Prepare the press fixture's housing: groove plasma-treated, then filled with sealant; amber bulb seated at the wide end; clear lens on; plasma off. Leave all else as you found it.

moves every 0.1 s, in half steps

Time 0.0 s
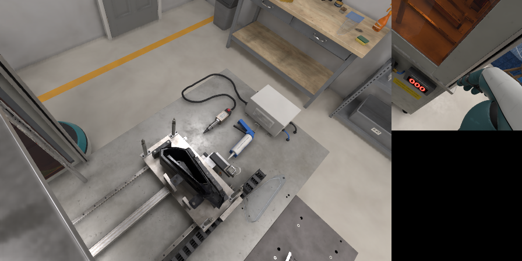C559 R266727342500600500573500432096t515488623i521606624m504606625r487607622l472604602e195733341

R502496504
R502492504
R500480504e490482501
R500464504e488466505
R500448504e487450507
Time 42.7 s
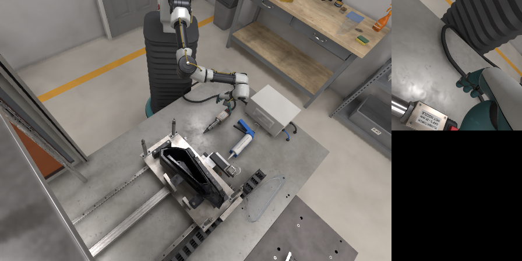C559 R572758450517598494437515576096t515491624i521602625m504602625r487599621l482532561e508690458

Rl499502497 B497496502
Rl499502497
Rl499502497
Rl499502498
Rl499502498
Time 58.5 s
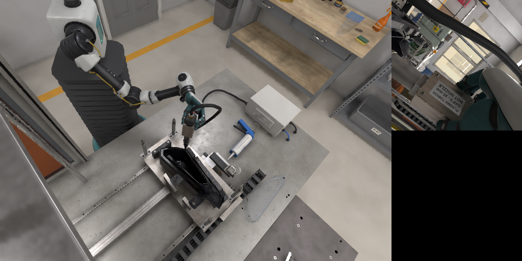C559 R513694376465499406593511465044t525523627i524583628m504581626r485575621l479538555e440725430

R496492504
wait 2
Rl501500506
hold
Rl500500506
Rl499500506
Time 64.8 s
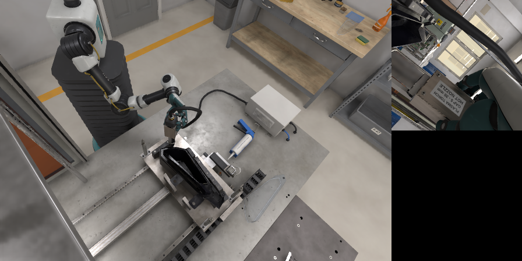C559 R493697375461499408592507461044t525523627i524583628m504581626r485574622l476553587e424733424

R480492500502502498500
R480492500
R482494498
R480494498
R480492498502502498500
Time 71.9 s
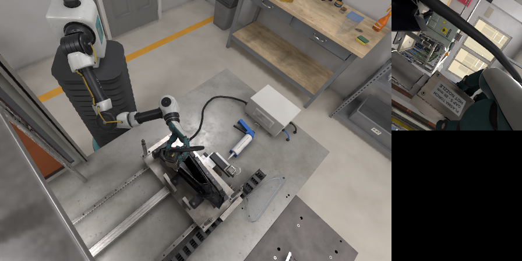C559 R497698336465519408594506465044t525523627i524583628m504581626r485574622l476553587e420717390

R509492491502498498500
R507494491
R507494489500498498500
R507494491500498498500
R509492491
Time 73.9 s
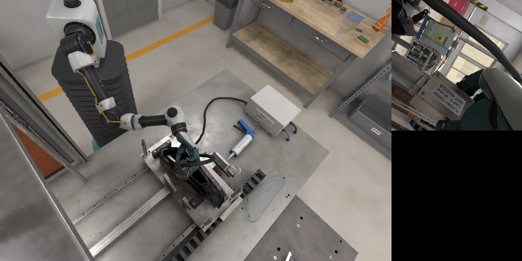C559 R508698325471522407596505472044t525523627i524583628m504581626r485574622l476553587e426712389

R507494491500498498500
R509492491500496498500
R507492491
R507492491
R507492491500498498500
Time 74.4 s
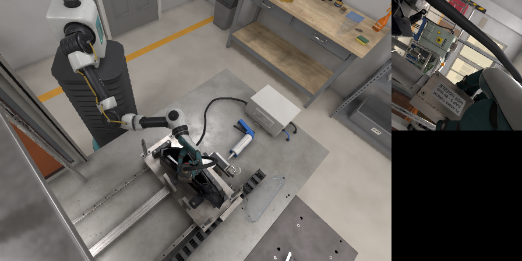C559 R511698321473522406596505474044t525523627i524583628m504581626r485574622l476553587e428711389

R507492491
R507492491500498498500
R507492491500498498500
R509494491
R509492491502498498500
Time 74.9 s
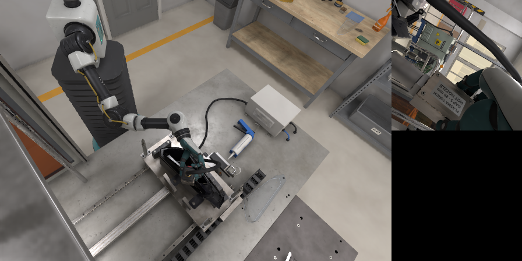C559 R513698318475522406597505476044t525523627i524583628m504581626r485574622l476553587e430709389

R507492491502498498500
R507492491
R507492489500498498500
R507492491500496498500
R507492491
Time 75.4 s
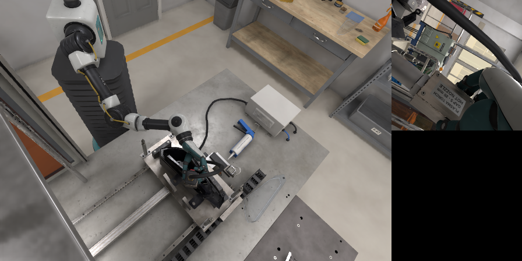C559 R516698315477524406597505478044t525523627i524583628m504581626r485574622l476553587e432708390

R507492491500498498500
R507492491500498498500
R507492493
R502492496500498498500
hold
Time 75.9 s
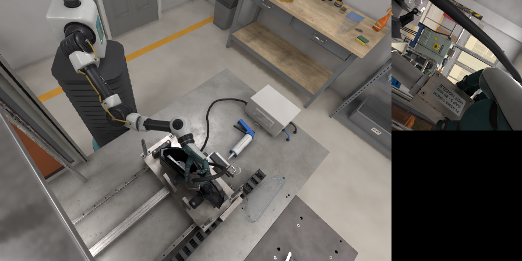C559 R518698313479524405598504480044t525523627i524583628m504581626r485574622l476553587e434706390

R496492502
hold
hold
R500492498
R505492494502500498500
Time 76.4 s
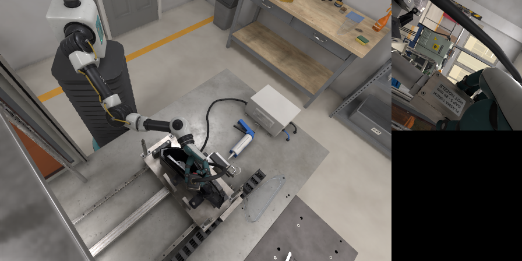C559 R519698312480524405598504480044t525523627i524583628m504581626r485574622l476553587e434706390

R507492491502498498500
R507492491
R505494488500496498500
R505492488
R505492488502498496500
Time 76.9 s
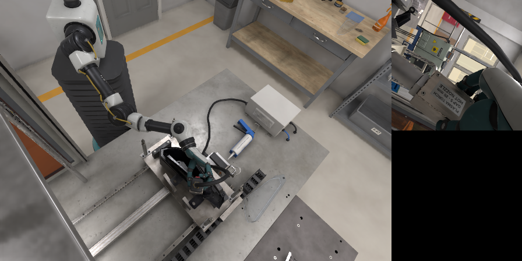C559 R521699309482525405598504482044t525523627i524583628m504581626r485574622l476553587e436704390

R505492490502498496500
R507494491
R505492490500496498500
R505492490
R503492488502496496500
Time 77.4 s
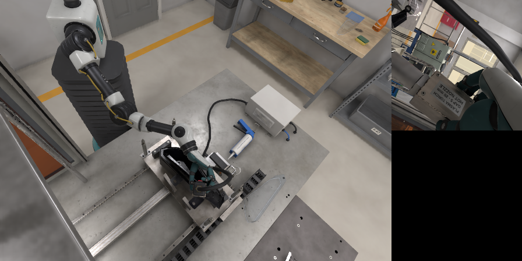C559 R523699305484526405599503485044t525523627i524583628m504581626r485574622l476553587e438702390

R505492488
R503492488502498496500
R503492488502498496500
R503494488502496496500
R503492488502496496500
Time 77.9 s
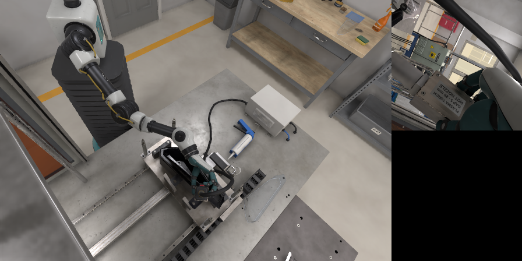C559 R526699302488529405599501487044t525523627i524583628m504581626r485574622l476553587e441699390

R503492488502496496500
R503492488502498496500
R503492488502496496500
R505492490503494494500
R505492492503490494500
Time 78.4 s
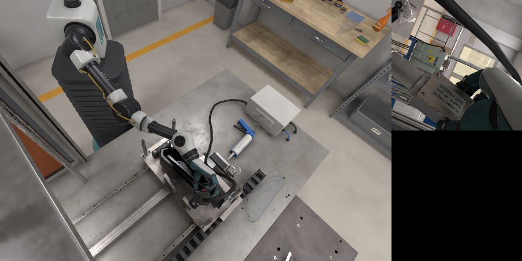C559 R528699298492531405600499491044t525523627i524583628m504580626r485574622l476553587e443696390

R507494495503488494500
R506494497503486494500
R506494499503486494500
R506492503501486494500
R506492505501488494500
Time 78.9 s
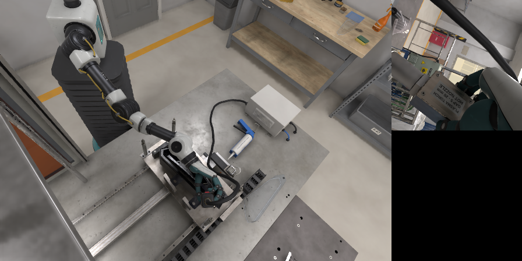C559 R531700297503532405600496502044t525523627i524583628m504580626r485574622l476553587e442695389

R508490505499488494500
R508490505498488496500
R510490505498488496500
R511492507498490498500
R513490509498490498500
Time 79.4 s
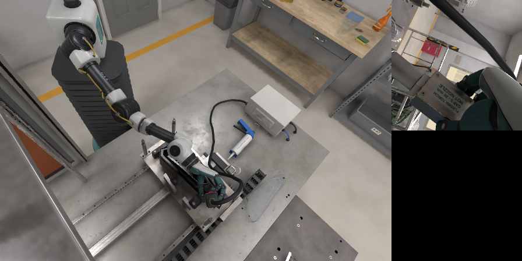C559 R535700297514530406599494512044t525523627i524583628m504580626r485574622l476553587e442694388

R515490515496492500500
R514486519492492503500
R515486529487494507500
R519484538485496511500
R518486546483498511500
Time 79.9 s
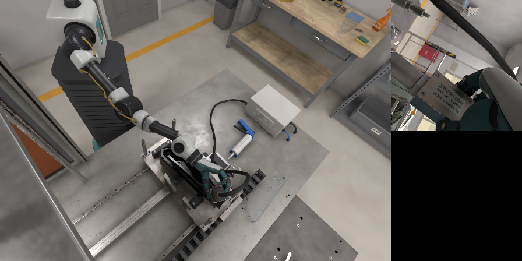C559 R541699302517523404598501518044t525523627i524583628m504580626r485574622l476553587e445694391

R518486548481500512500
R518490548481500512500
R518490548481500512500
R516492546483500513500
R514492543483500513500
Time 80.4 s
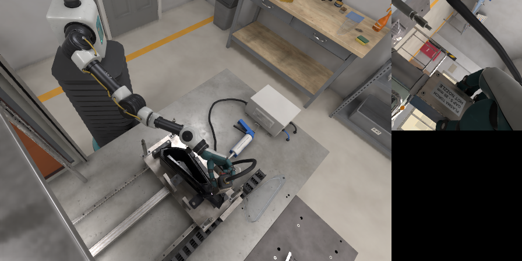C559 R546697311516511402598513518044t525523627i524583628m504580626r485574622l476553587e448697396

R509492537487500509500
R503492530491502505500
R500492526496504504500
R498494524498504504500
R498492522
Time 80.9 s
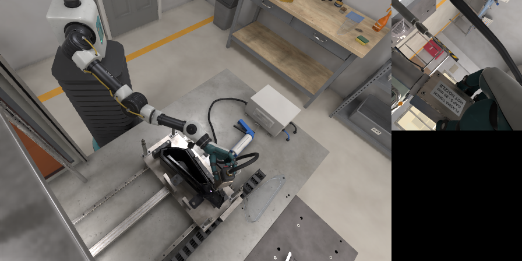C559 R548698318514505401597521515044t525523627i524583628m504581626r485574622l476553587e449698400

R494492522498502500500
R494492522498502500500
R492492521498504500500
R490490519500504498500
R488490519
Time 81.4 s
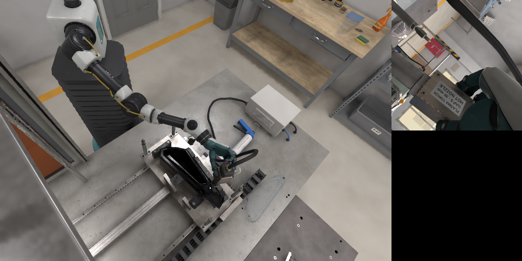C559 R547698323512504401597521513044t525523627i524583628m504581626r485574622l476553587e449701402

R486490517500502496500
R486492517500502496500
R484490517500502496500
R484492519500502496500
R486490519498502496500
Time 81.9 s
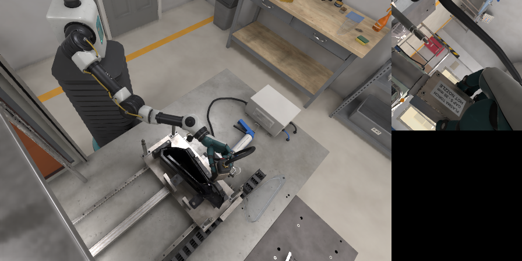C559 R545697326511504401597519512044t525523627i524583628m504580626r485574622l476553587e446705401

R486490519
R486490521496502498500
R486492521
R488494521
R488492521498500498500
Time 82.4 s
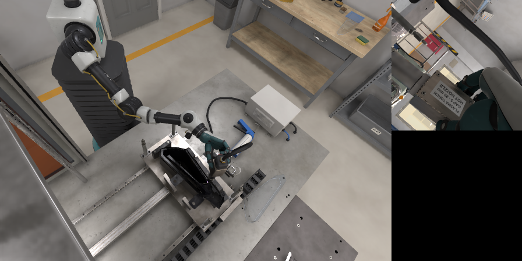C559 R543697330510502401598518511044t525523627i524583628m504580626r485574622l475553587e443709402

R488494521496500500500
R488492519
R491492513
R493492507
hold
hold
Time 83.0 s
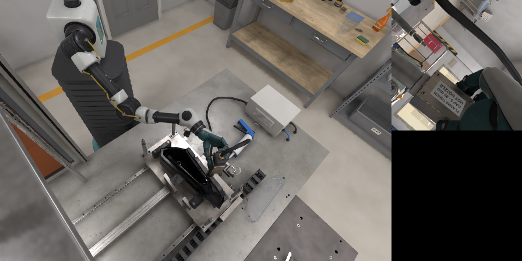C559 R541697333511501401598519510044t525523627i524583628m504580626r485574622l475553587e441711402

hold
R495492510498500500500
R494492518
R494494522496500502500
R494494522496500504500
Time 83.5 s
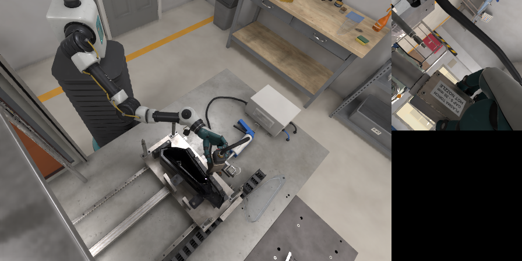C559 R541698336511499401597520510044t525523627i524583628m504580626r485574622l475553587e440712403

R496494522495500506500
R496494522
R496494522498500504500
R494494522496500504500
R494494520
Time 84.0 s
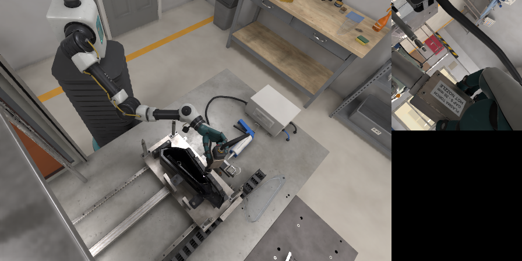C559 R541698340511497401596525510044t525523627i524583628m504581626r485574622l475553587e440714405

R494494520496500502500
R492494519498500502500
R490494519498500502500
R490494519498500502500
R492494519
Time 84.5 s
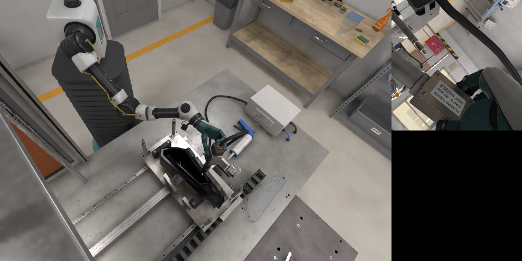C559 R540698344512495401596527510044t525523627i524583628m504581626r485574622l475553587e439716406

R492494519498500502500
R490494517
R490492517498500502500
R490492517
R490494519498500500500
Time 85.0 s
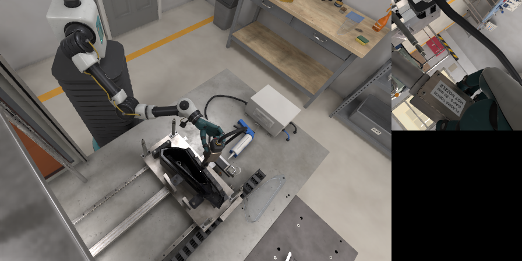C559 R539698348512494401595529510044t525523627i524583628m504581626r485574622l475553587e438718408

R490494519498500500500
R488494517
R488492517498500500500
R488492517
R488494517
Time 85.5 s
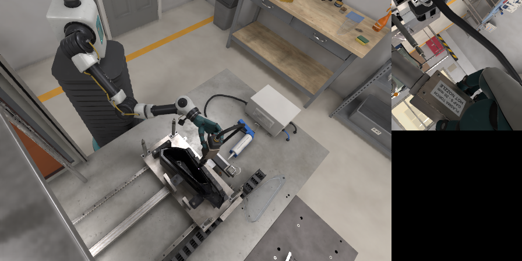C559 R537699352513493401595530510044t525523627i524583628m504581626r485574622l475553587e436720409

R488492517498500500500
R488494517
R490492517498498500500
R490494517
R490494517
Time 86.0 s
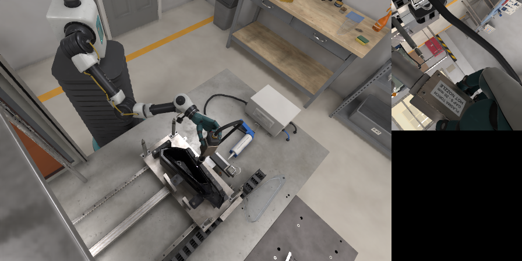C559 R535699355514492401595530511044t525523627i524583628m504581626r485574622l475553587e435722410

R490494517
R490492517498500502500
R490494517
R488492517
R488494517
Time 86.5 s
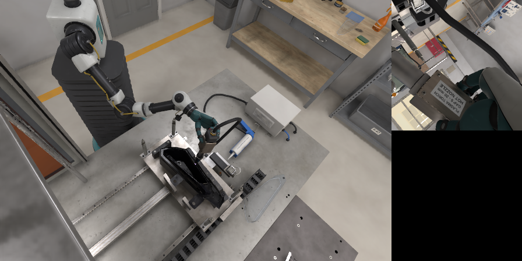C559 R534699359514492401594531511044t525523627i524583628m504581626r485574622l475553587e434723412

R488494517498500500500
R490494519
R490492517
R490492517
R488494517
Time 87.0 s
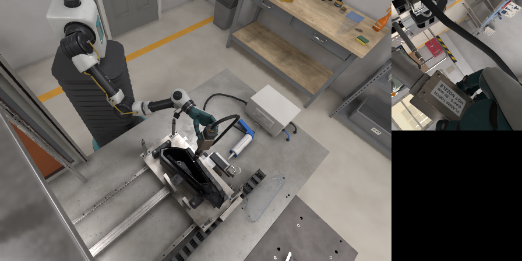C559 R532699363514491401594532511044t525523627i524583628m504581626r485574622l475553587e432725413

R488494517498500500500
R488494517
R490492517
R490492517500500500500
R489494515
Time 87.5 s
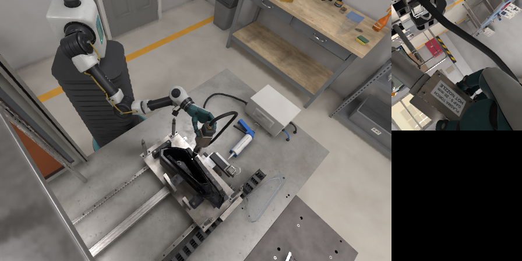C559 R530699366515490402594532511044t525523627i524583628m504581626r485574622l475553587e431727415

R487494515
R487492515
R489492515
R489492515
R486494517
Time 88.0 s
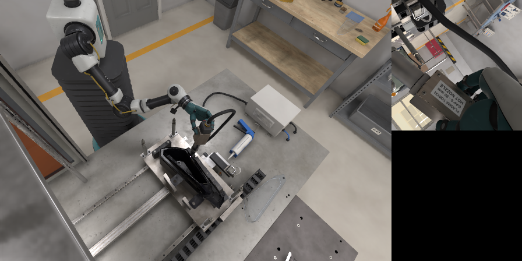C559 R528699369515491402594533511044t525523627i524583628m504581626r485574622l475553587e430728417

R486492517
R487494515
R487492513
R487492513
R487492515500500498500
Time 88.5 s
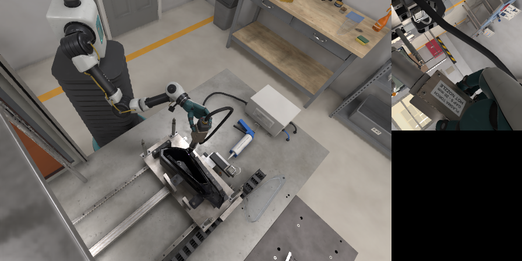C559 R525699372515491402594533511044t525523627i524583628m504581626r485574622l475553587e428730419

R487492515500500496500
R485494515
R485492513
R485492513500500498500
R487492513
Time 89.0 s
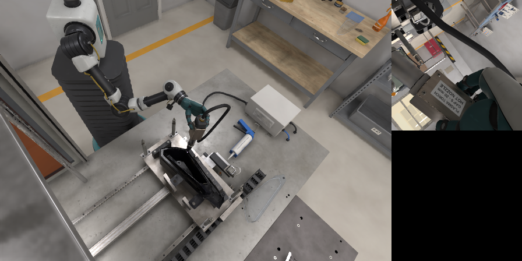C559 R522699375515491402594531511044t525523627i524583628m504581626r485574622l475553587e426731420

R485494515500500496500
R485492513
R483492513
R481492508500500498500
R479492506502500496500
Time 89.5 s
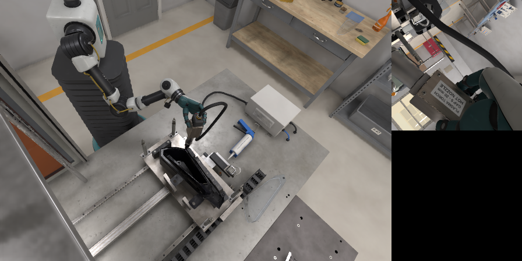C559 R519698377515491402595530512044t525523627i524583628m504581626r485574622l475553587e424733421

hold
R492492501
hold
hold
hold
Rl501495499
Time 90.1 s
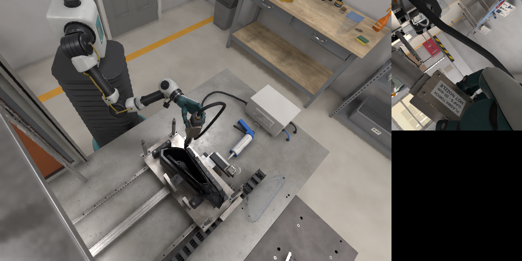C559 R518698377515492401595529512044t525523627i524583628m504581626r485574622l475553587e423733421

Rl501495498
hold
Rt492530492r501492498
hold
Rl501499501
hold
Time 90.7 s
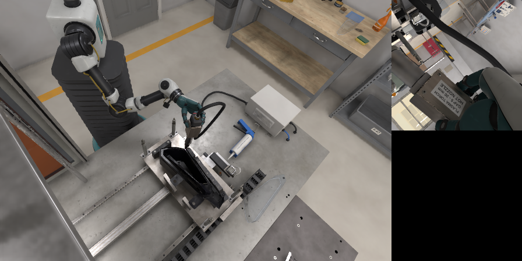C559 R518698377515492401595529512044t526523627i524583628m504580626r485573621l476547584e423733421

hold
hold
R501460508
R507432513
R507432513
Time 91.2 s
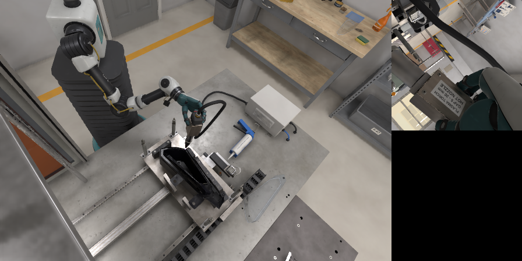C559 R519693378515492401595529512044t525523627i524583628m504580626r485574621l477546585e426732422

hold
hold
hold
R496492500
hold
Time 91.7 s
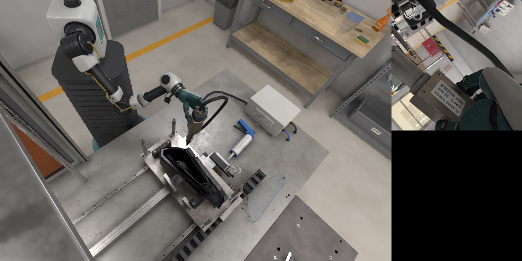C559 R519690378515492401595529512044t526523627i524583628m504580626r485574621l477546585e429731423

hold
R498492504
hold
hold
R498492502
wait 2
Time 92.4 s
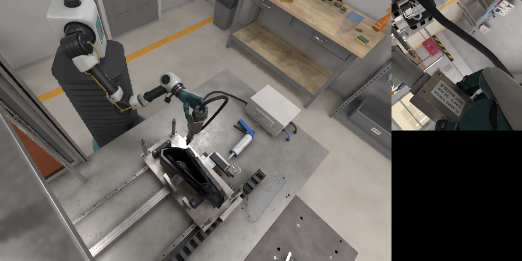C559 R519689378515492401595529512044t526523627i524583628m504580626r485574621l477546585e429731423

Rl502496500
Rl501495494
hold
Rl500499496
hold
